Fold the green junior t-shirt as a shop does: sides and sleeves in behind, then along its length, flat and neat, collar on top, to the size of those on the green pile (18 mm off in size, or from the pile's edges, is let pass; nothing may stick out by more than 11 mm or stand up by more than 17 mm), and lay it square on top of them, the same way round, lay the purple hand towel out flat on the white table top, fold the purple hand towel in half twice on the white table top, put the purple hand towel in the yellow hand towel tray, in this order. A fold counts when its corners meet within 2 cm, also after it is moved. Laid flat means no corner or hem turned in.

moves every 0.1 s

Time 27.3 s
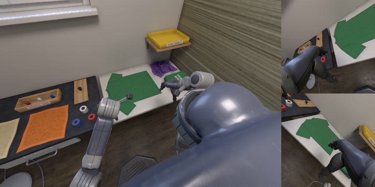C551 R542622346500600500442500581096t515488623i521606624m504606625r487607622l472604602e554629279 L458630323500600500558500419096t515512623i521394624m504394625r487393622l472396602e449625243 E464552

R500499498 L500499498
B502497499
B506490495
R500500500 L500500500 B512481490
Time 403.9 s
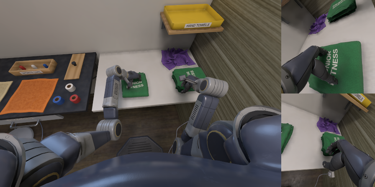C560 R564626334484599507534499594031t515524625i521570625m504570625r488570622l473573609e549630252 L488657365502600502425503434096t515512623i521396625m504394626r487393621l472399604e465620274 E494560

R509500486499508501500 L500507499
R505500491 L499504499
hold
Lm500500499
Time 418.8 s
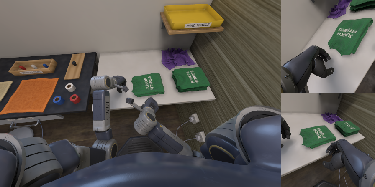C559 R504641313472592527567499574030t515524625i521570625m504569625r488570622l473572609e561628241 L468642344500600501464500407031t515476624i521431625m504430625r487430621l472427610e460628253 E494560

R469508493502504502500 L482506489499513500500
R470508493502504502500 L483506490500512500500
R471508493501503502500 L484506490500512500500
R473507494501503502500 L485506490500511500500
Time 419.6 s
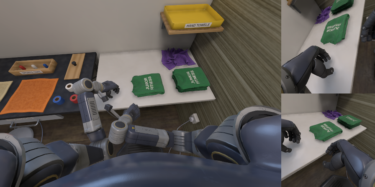C559 R480647308470589535575499566030t515524625i521570625m504569625r488570622l473572609e548629263 L455647336500600500435500424031t515476624i521431625m504430625r487430621l472427610e456628253 E494560

R484504497500501501500 L492504494500506500500
R491502498500501501500 L496502496500504500500
R498500498 L499500498
hold
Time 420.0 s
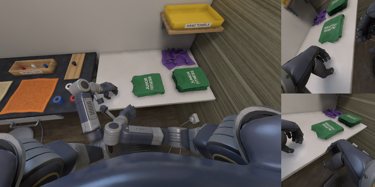C559 R476648308470588535576500565030t515524625i521570625m504569625r488570622l473572609e544628267 L453648334500600500430500429031t515476624i521431625m504430625r487430621l472427610e456628253 E494560

hold
hold
hold
L501500499
R501500500 L502500500
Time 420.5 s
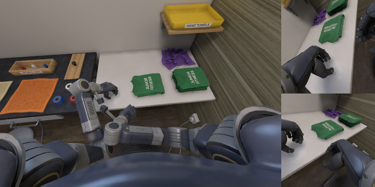C559 R476648308469588535576500566030t515524625i521570625m504569625r488570622l473572609e544628267 L453648334500600500430500428031t515476624i521431625m504430625r487430621l472427610e456628253 E494560

hold
L501500499
hold
hold
R501497499 L500497499e504496501
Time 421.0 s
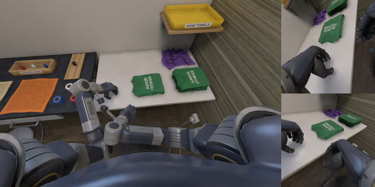C559 R476649308469588535576500566030t515524625i521570625m504569625r488570622l473572609e544628267 L453649334500600500430500428031t515476624i521431625m504430625r487430621l472427610e456628253 E494560

R501491499e500491499 L501490499e504490501
R501483499e500484500 L501482499e501483501
R500478499e499480501 L500478499e500480501
R500478499e499479501 L500478499e501479501
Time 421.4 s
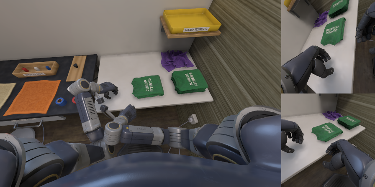C559 R476648308469588535576500566030t515524625i521570625m504569625r488570622l473572609e544629267 L453648334500600500430500428031t515476624i521431625m504430625r487430621l472427610e457629254 E494560

R500483499e501481499 L501483499e500481499
R501491499e501488499 L501491500e500488499
R501497499
hold
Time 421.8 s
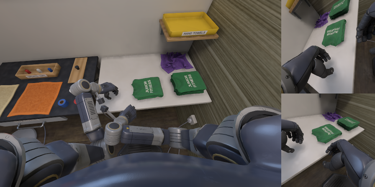C559 R476649308469588535576500566030t515524625i521570625m504569625r488570622l473572609e544628266 L453649335500600500430500428031t515476624i521431625m504430625r487430621l472427610e457628253 E494560

hold
hold
hold
B502500496
B507498485
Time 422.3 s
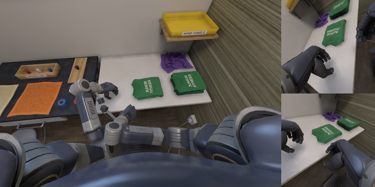C559 R476649308469588535576500566030t515524625i521570625m504569625r488570622l473572609e544628267 L453649335500600500430500428031t515476624i521431625m504430625r487430621l472427610e457628254 E494560

B515496472
B522495459
B527493449
B531491440
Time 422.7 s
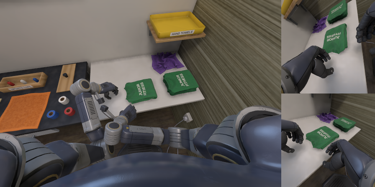C559 R476649308470588535576500566030t515524625i521570625m504569625r488570622l473572609e545628267 L453649335500600500430500428031t515476624i521431625m504430625r487430621l472427610e457628254 E494560

B535490433
B537490428
B537489426
B537489427
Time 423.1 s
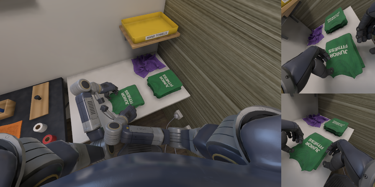C560 R476649308470589535576500566030t515524625i521570625m504569625r488570622l473572609e545628266 L453649335500600500430500428031t515476624i521431625m504430625r487430621l472427610e457628253 E494560

B536489430
B533491436
B529492444
B524494453
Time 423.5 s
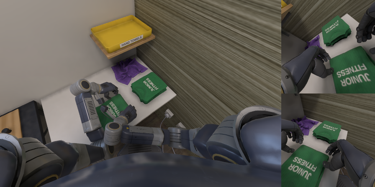C560 R476649307469589535576500566030t515524625i521570625m504569625r488570622l473572609e544628266 L453649334500600500430500428031t515476624i521431625m504430625r487430621l472427610e457628252 E494560

B518495464
B511497477
B505499491
hold
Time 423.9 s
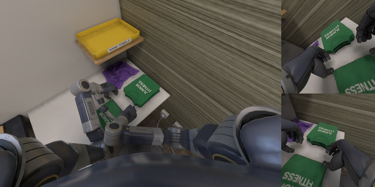C560 R476649307469588535575500566030t515524625i521570625m504569625r488570622l473572609e544628265 L453649334500600500430500428031t515476624i521431625m504430625r487430621l472427610e456628252 E494560

hold
hold
hold
hold
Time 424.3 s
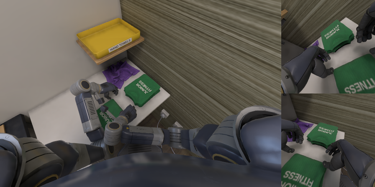C559 R476649308469588535575500566030t515524625i521570625m504569625r488570622l473572609e545628267 L453649335500600500430500428031t515476624i521431625m504430625r487430621l472427610e457628254 E494560

hold
hold
L500499498
hold
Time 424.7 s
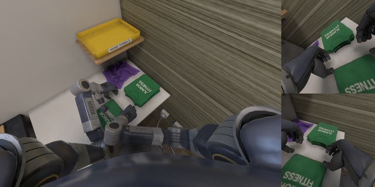C559 R476649308469588535576500566030t515524625i521570625m504569625r488570622l473572609e544628267 L453649335500600500430500428031t515476624i521431625m504430625r487430621l472427610e457628253 E494560

hold
R500503500 L500503500
R499506500 L499507500499500501500
R499509500 L499509499498500502500
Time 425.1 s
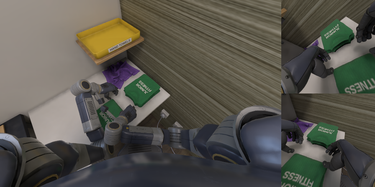C559 R476650308470588535576500565030t515524625i521570625m504569625r488570622l473572609e544628266 L453650335500600499430499428031t515476624i521431625m504430625r487430621l472427610e457628253 E494560

R498511500 L499510499498500502500
R498512500501500500500 L499512500498500502500
R498513500 L498514500498499502500
R498514500 L498515500498499502500
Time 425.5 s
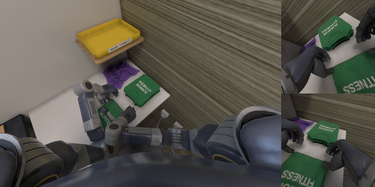C559 R475656308470588536576499566030t515524625i521570625m504569625r488570622l473572609e545628266 L452656335497600496431494428031t515476624i521431625m504430625r487430621l472427610e456628253 E494560

R498515500500500499500 L499515500498500503500
R499515500 L499516499498500503500
R500515499501500500500 L500516499498500502500
R500515498 L500515499499500502500e494501496
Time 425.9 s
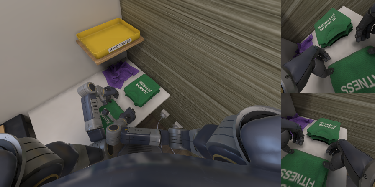C559 R474663309471588537576498565030t515524625i521570625m504569625r488570622l473572609e545628265 L451663335493599492431490428031t515476624i521431625m504430625r487430622l472427610e456628252 E494560

R500514498501499499500 L500514499499500502500e493501496
R500513499 L500514498e495501497
R500512499 L501512499499500501500e497501498
R501510499 L501510499
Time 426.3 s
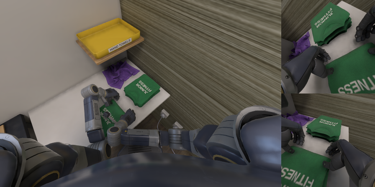C559 R474668309471588537575497566030t515525625i521570625m504569625r488570622l473572609e545628265 L451669335491599490431487429031t515476624i521431625m504430625r487430621l472427610e454629251 E494560

R501508499 L500508499
R500505499t500499500 L501505499
Rt499499500 Lt499500500
hold
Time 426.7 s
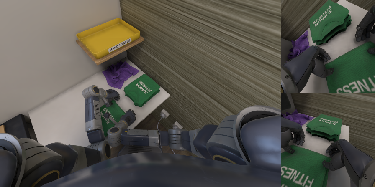C559 R474670309471588537575497566029t516525624i521570625m504569625r488571621l473572609e545628265 L451672335490599490431486429032t515477624i521431625m504430625r487430622l472427610e453629250 E494560

hold
Rt498498500 Lt500499500
Rt499502500i500496500m500497500r499497500l500497500 Lt500497500i500502500m500503500r500503500l500503500
R500502499t499504500i500495500m500496500r500496500l500495500 L499501499t500495500i500503500m500505500r500505500l500504500
R499502498i500495500m500496500 L498500498i500504500r500505500l500505500
R498502497t499504500i500495500m500496500r500496500l500495500 L498500497t500495500i500503500m500505500r500505500l500506500
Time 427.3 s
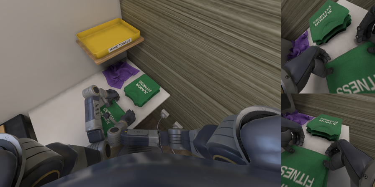C559 R474670309471588537575497566022t516528624i521565625m504566625r488568621l473568609e545628265 L450671335490599490431486429026t515475624i521433625m504434625r487434622l472431610e453629251 E494560

R498502497t499504500i500495500m500496500r500496500l500495500 L498501497500500500500t500495500i500503500m500505500r500505500l500506500e495501497
R498502497t499504500i500495500m500496500l500495500 L498501497t500495500i500504500m500505500r500505500l501506500
R498502496t499504500i500494500m500495500r499496500l500495500 L497501497t500495500m500505500r500505500l501506500
R498502497t499504500i500494500m500495500r499496501l500495500 L498501497t500495500i500504500m500505500r500505500l500506500
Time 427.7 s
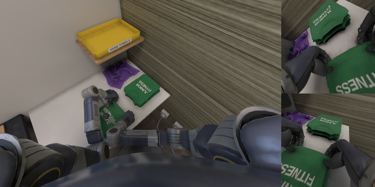C559 R473670308471588537575497566013t516532624i521560626m504561625r488565621l473562609e544628266 L449671334490599490431486429017t515471625i521437625m504439625r487440622l473439610e452629250 E494560

R498502497t499504500i500494500m500495500l500495500 L498501496t500495500i500504500m500505500r500505500l500506500
R497502496500500500500t498504500i500493500m500495500r500496500l500495500 L497501496t500494500m500506500r500505500l500506500
R497503496t498505500i500493499m500494500r500495500l500495500 L497501496t500493499i500504500m500506499r500505500l500506499
Rt499505500i499491498m500494500r500495500l500495500 Lt500493499i500504500m500506499r500505500l500506499
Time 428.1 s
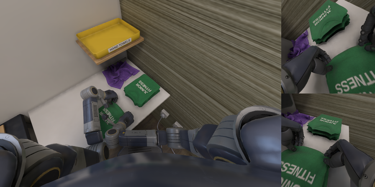C559 R472670307471588538575496566003t516536625i522553626m504556626r488560621l473556609e543628267 L449671333490599490431486429008t515466625i521441625m504445626r487446622l472446610e451629249 E494560

Rt499505500m500494499r500496500l500495500 Lt500493499i500505500m500506499r500505500l500505500
Rt499507499m500493499r500495500l500495500 Lt500498500i500505500r500505500
Rt499503499m500493499r500495500 Li500506500m500502499r500504500
Rt499510497i499494498m500497498r500494500 Li500507499
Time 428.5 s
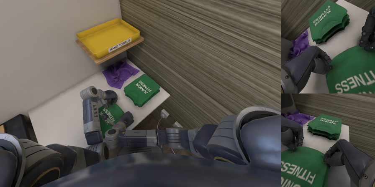C559 R471670307471588538575496566000t516537626i521552626m504552627r488555621l473550609e542628267 L449671333490599490431486429006t515467625i521444626m503447626r487451622l472451610e451629249 E494560

Rt501528489i498484494m500493496r500492500 Li500508498
Rt504542478i497476489m501489493 Lt501489497i499506498m501504499
Rt506547471i498472485m501487492 Lt503471489i498514494m501508496
Lt506457478i497522489m501512494
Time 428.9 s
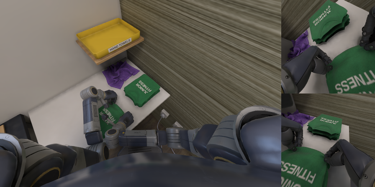C559 R472670307471588537575497566000t516539625i521552626m505550625r488547621l473549609e543628267 L449671333490599490431486429004t515466625i521447626m504447626r487452622l472451610e451629249 E494560

Lt507453472i497526486m501514492
hold
L499502499
Lt507454473
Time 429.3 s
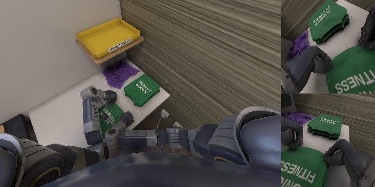C559 R472670307471588537575497566000t517540625i522552626m506550625r488546621l473549609e543628267 L449671333490599490431486429002t515464625i522447626m505447626r487452622l472451610e451629249 E494560

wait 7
R500500499499500501500 L499499499
R501497500 L500497499499500501500
R502494501498501502500 L501494500
R502491501497501503500t504540478i496475488m498490495 L502492501498500501500e498499505
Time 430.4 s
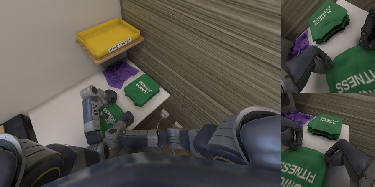C559 R472669307470588536575499566000t517540625i522552626m506550625r488547621l473549609e544628266 L449670333490599489431485429002t515464625i522447626m505447626r487452622l472451610e452629249 E494560

R503490501497500504500t502533484i497479491m498492496 L502491501498500502500
R503491501497500504500t501525489i497483493m499495497 L502490501498500502500m500515492
R504491502497500503500t501524490m501496498 L504489502498500502500
R504491503498500503500 L504490503498500502500
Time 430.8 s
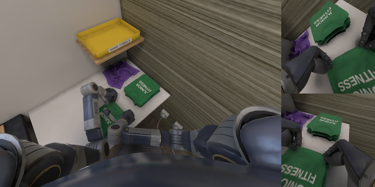C559 R473665307465588531575507566000t516541624i527549625m503549624r488547621l473549609e546629264 L450666333487598486432481429001t515464625i522447626m502447626r487452622l472451610e452629252 E494560

R504492503498500504500i492487495 L505491503498500502500i497527486
R504493502498500503500 L505493502498500502500
R504494502498500502500 L504494502499500502500
R504495502498500502500i498485493 L503495502499500502500
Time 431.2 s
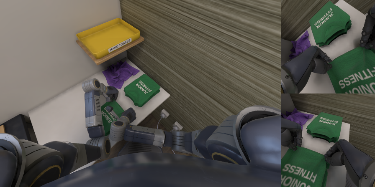C559 R474662309461588528575512565000t513542624i520551626m503551625r488547621l473549609e548629262 L451663335484597483433477430001t515463624i521446626m501447626r487452622l472451610e453628255 E494560

L502496501t507455473
hold
hold
hold
hold
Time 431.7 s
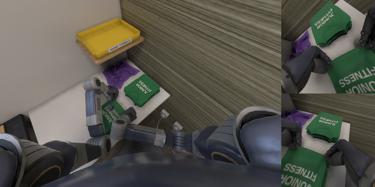C559 R475661309460588527575514565000t513543624i520552626m503551625r488547621l473549609e549629261 L451662335483597483433476430001t515463624i521446626m501447626r487452622l472451610e453628256 E494560

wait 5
R501501499501500500500 L501502499500500499500
R501503500502500499500 L501505500500499498500
R501506500502500497500 L501506501500499497500
R501507500502500497500 L502507501500500496500
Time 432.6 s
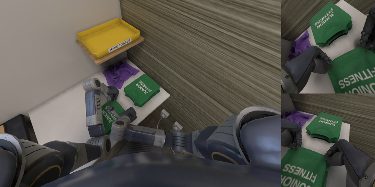C559 R475663309462588529575511565000t513543624i520552626m503551625r488547621l473549609e549629262 L452664335486597483433478430001t515463624i521446626m501447626r487452622l472451610e453628256 E494560

R502507500503500497500 L502509500500500496500
R502508500503500497500 L501509500500499496500
R502508500503500497500 L501509500500499496500
R501508499503500497500 L501508500500499496500
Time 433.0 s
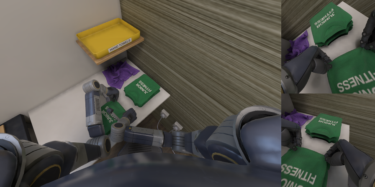C559 R476667310466588533575504566000t513542624i520552626m503551625r488547621l473549609e548629262 L453668336492598482432482429001t515463624i521446626m501447626r487452622l472451610e452628256 E494560

R501507499502500497500 L500507500500499496500
R501505500502500498500 L500505500500500497500
R500503500501500499500 L500503499
hold
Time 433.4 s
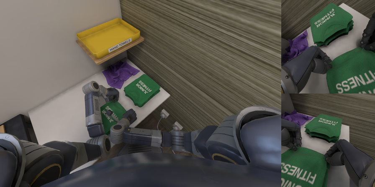C559 R476669310469588535575500566000t513542624i520552626m503551625r488547621l473549609e548629263 L453670336497598482431485429001t515463624i521446627m501447626r487452622l472451610e452628256 E494560

R501500499
hold
hold
hold
Rt504520492i500486494m502494497r499502501l499501500 L501500500499499499500
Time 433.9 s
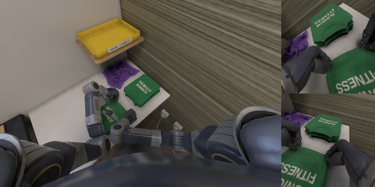C559 R476669310469588535575500566000t513542624i520552626m503551625r488547621l473549609e548629263 L453670336497598482431485429001t515463624i521446627m501447626r487452622l472451610e452628256 E494560

Rt503505497i501498498m501504499r499509501l498509501
Rt502488500i501514501m501513500r499517501l499516501 L500500499499500499500
R500499499t501480500i499518500m500518500r500518500l500519500 L500499499498500498500
R501495500498498500500t502478501i499519499m500516500r501512500 L500499500498499498500
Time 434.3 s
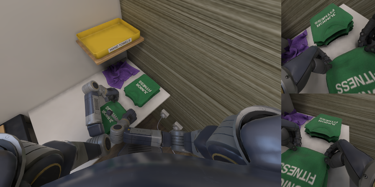C559 R476669310469588535575500566013t515534624i522562626m504563625r487562622l471564610e548629263 L453670336499598480431484429001t515463624i521446627m501447626r487452622l472451610e452628258 E494560

R502491502496496499500t500487501i499509499m500509500r501510499l501508499 L500500500498499498500
R503489503494495499500t500496500m500503500l501505499 L500500499498500498500
R504489503493494499500 L500499499498500498500
R503491503492493498500t500501500l500502500 L500499500498499497500
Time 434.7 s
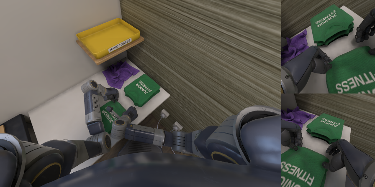C559 R477665311468591525570505571034t515522624i521571625m504572625r488571621l473573609e549629261 L453670336502597476431484429001t515463624i521446627m501447626r487452622l472451610e453627259 E494560

R502492504492493497500 L500500500498499497500
R502494505493493497500 L500500499498500498500
R501496504493493498500 L500500499498500499500
R501497503494494498500 L500499499498499499500
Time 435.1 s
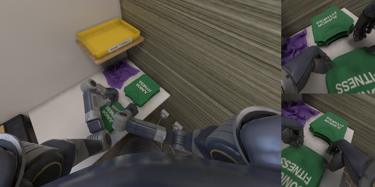C559 R478663312470595510562511577034t515522624i521571625m504572625r488572621l472574609e549629263 L453670336506596473431484429001t515463624i521446627m501447626r487452622l472451610e453627261 E494560

R501498503495496498500 L501499499499499499500
R500499501497498499500
hold
L500500499
hold
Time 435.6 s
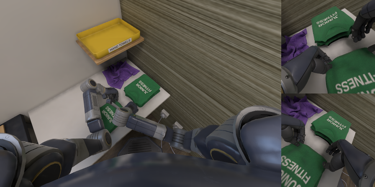C559 R478662313471596505560514579034t515522624i521571625m504572625r488572621l472574609e548629264 L453670336507596473432484429001t515463624i521446627m501447626r487452622l472451610e453627262 E494560

hold
R499502499501500499500
R498505499501500498500
R496507498500499498500
